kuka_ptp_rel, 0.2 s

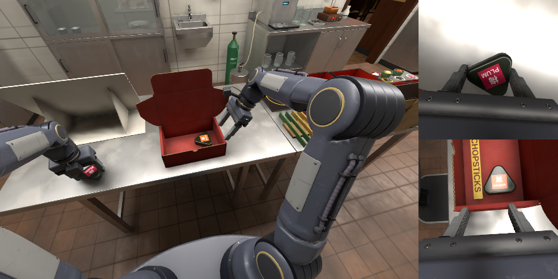R joints -11 25 -21 85 20 75 -105, 490 -185 85, -1 51 -86, 100 2 0, 70. L joints -19 19 -36 101 -10 51 3, 459 330 16, 13 3 -99, 23 -97 0, 72. Torso joints 386. Base. Camera 48 -18 548, 65 -16 -74, -23 -97 0

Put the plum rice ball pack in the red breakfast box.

R: GRIP(70.0)
L: PTP_REL {A1 0.08, A2 -0.12, A3 0.02, A4 0.17, A5 0.04, A6 -0.28, A7 -0.09}
L: GRIP(71.0)
